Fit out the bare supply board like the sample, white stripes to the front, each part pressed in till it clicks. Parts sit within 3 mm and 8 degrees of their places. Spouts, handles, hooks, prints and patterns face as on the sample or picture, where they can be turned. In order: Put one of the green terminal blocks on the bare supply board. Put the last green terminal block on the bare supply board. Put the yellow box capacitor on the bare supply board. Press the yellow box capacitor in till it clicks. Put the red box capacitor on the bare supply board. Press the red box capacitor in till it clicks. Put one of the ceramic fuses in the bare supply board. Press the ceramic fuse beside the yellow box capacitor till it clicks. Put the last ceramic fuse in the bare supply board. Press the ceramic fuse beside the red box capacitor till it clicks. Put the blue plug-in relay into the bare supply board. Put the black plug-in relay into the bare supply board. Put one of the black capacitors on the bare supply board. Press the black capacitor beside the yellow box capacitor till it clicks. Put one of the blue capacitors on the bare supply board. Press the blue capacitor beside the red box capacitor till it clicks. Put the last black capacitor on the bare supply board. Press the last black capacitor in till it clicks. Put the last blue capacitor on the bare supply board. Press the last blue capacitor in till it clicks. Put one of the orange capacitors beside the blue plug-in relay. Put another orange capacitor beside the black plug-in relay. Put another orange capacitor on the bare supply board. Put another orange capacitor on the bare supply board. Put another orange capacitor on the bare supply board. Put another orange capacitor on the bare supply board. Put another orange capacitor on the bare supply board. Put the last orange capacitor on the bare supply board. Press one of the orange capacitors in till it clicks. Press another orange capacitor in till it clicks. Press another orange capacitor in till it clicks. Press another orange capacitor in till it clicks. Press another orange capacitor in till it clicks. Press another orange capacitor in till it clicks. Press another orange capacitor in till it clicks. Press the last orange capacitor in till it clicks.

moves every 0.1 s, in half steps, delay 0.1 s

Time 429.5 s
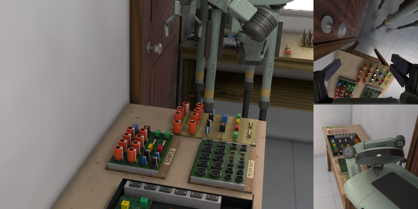C526 R529634688500600500599500513120e595607636

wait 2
B501502498
B501505496
B502507494
B503509492
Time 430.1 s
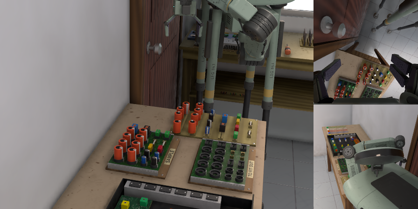C526 R530634688500600500599500512120e595607636

B504511490
B504513489
B504516487
B505518485
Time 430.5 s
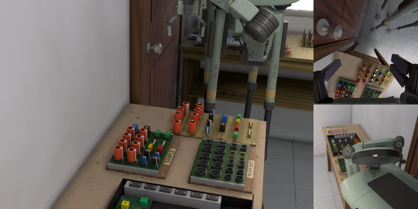C526 R533634689500600500600500509120e596607635

B506520483
B507522481
B507524479
B508525478
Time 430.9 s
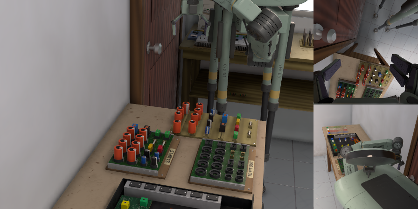C526 R538634691500600500600500503120e598607634

B509527476
B509529475
B510531473
B510533471
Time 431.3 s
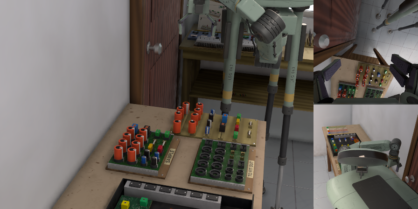C526 R545634694500600500600500496120e601607632

B511534471
B511536470
B512537468
B513538466
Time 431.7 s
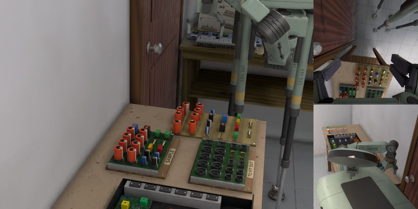C526 R554634696500600500599500487120e604607630

B513539465
B513541464
B513541465
B514543463
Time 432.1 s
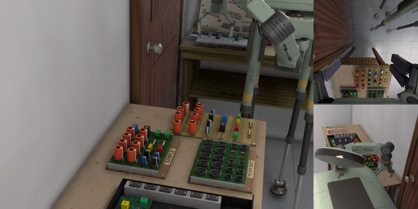C526 R565634697500600500597500477120e608607626

B514543463
B514544462
B514544462
B515545460
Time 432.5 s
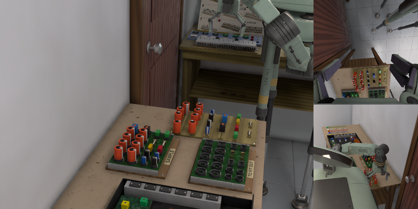C526 R577634697500600500594500466120e611607622

B515546460
B515545461
B516546460
B515546460
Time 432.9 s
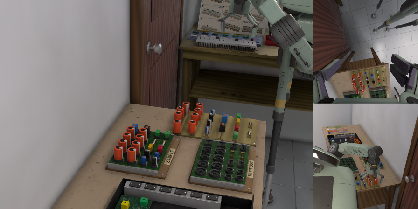C526 R589634696500600500589500455120e614607617

B515546460
B515546460
B515545461
B515546460
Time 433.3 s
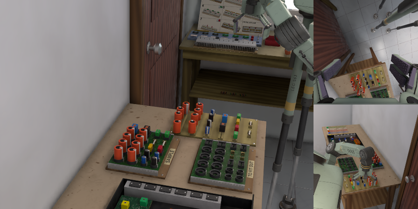C526 R601634693500600500583500444120e617607612

B514544461
B514544462
B515544462
B514542463
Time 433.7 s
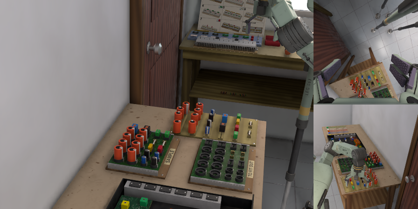C526 R613634689500600500576500435120e618607607

B514542463
B513541465
B513540466
B513539466
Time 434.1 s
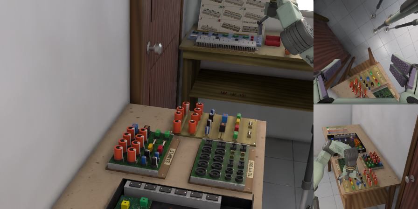C526 R623634684500600500568500427120e620607602

B512536468
B511536468
B510534470
B510532472
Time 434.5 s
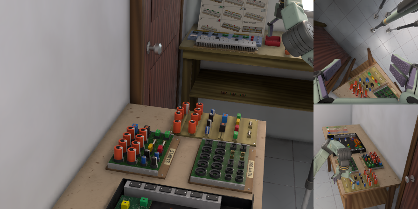C526 R632634679500600500561500421120e620607597

B510531474
B510530474
B509528476
B508526477
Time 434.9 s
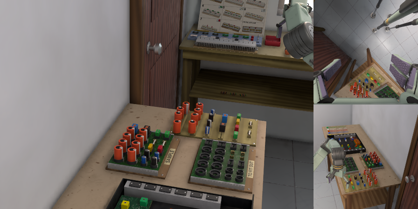C526 R638634674500600500554500416120e620607593

B507524479
B507523481
B506520483
B506518484
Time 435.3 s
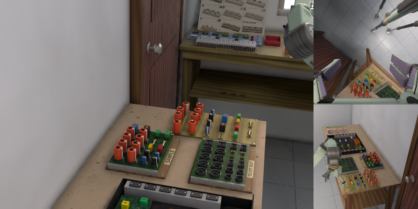C526 R643634670500600500549500413120e620607590

B505516485
B504514488
B503512490
B503510492
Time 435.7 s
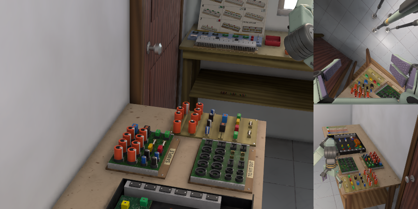C526 R646634667500600500545500411120e620607588

B502507494
B502505496
B501503497
hold
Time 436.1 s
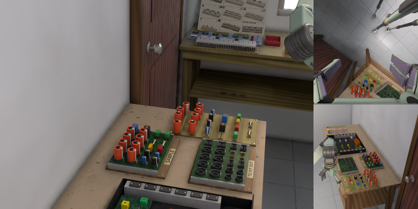C526 R647634666500600500544500410120e619607587

hold
hold
hold
R482500492500490500460
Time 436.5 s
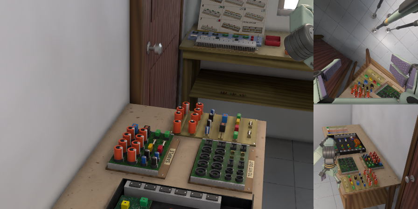C526 R647634666500600500544500410120e619607587

R458502481500478500460
R426518464500460500460
R401538452500446500460
R386570445500438500460
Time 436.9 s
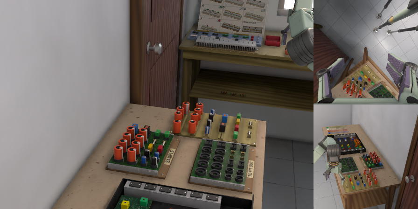C526 R635637660500600500563500422103e620609580

R385594444500438500460
R383606444500436500460
R391602445499440502460
R420576459499456502460
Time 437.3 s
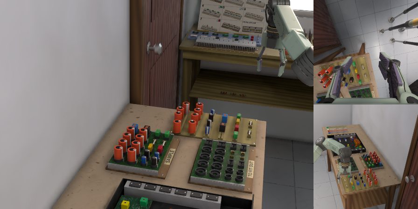C526 R610657648501600500591499459067e620618563

R447546476501470503465
R473520487
R491506496499496502500
hold
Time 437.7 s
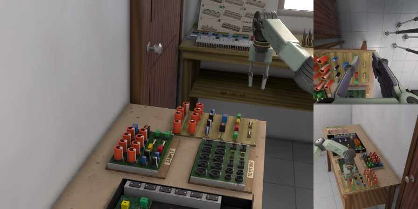C526 R601666643500600500597500476031e621623557

hold
R500488500500500500497
R496478498
R475484486
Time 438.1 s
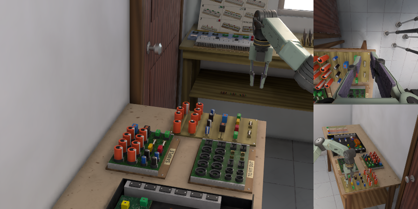C526 R600664643500600500597500477024e621622557

R450502470
R433532458
R432558457
R452590471
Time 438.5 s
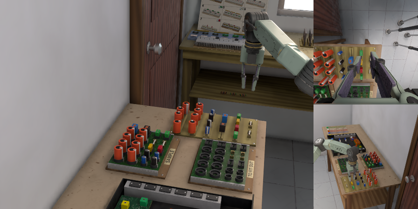C526 R589667636500600500597500477024e622625555

R481604489
R497590497
R500558500
R500526500
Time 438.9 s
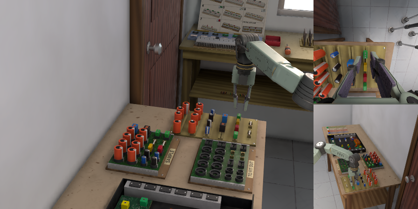C526 R585686633500600500597500477024e620635551

R500508500
hold
hold
R501510503500502500500
R501522503
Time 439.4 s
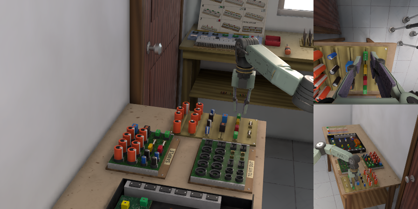C526 R585688633500600500597500477024e620636551

R500528500
R500526500
R500516500
hold
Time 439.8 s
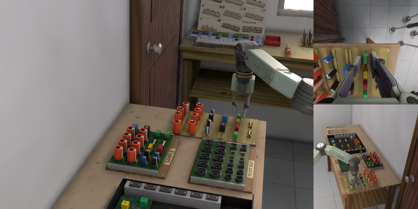C526 R585694634500600500597500476024e619639550

hold
R500500500502500501476
hold
hold
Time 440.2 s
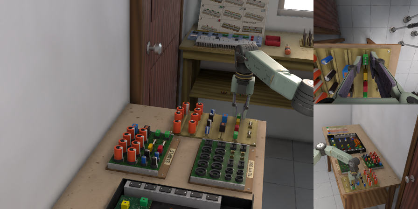C526 R585694634500600500597500476021e619639550

hold
hold
hold
hold
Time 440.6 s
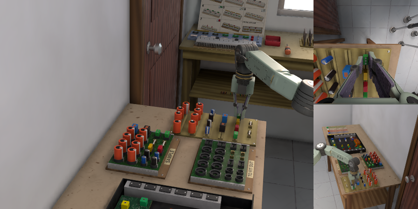C526 R585694634500600501597500476013e619639550

hold
R500496500
R500480500
R499464497
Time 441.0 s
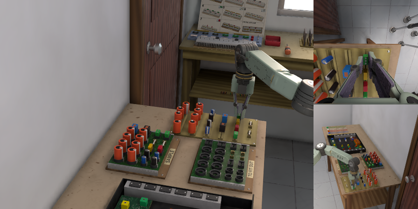C526 R585694634500600501597500476013e619639550

R496460480
R491464458
R481478427
R475494402
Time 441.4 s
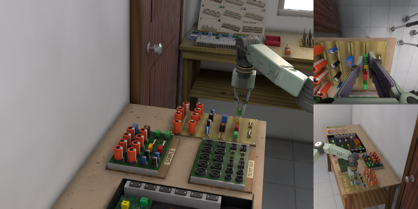C526 R584685627500600501597501476013e622636548

R472502388
R470500383
R470500378
R471500381
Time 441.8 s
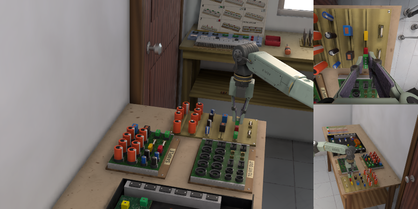C526 R577685603500600501597500476013e632638535

R471500387497500501500
R473500393
R481504418
R490506451
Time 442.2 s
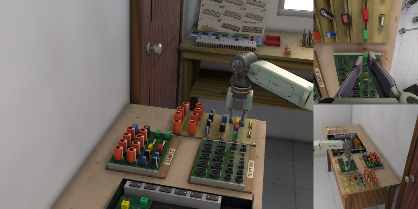C526 R572685579500600501597500476013e642641526

R495504478
hold
hold
R499500502
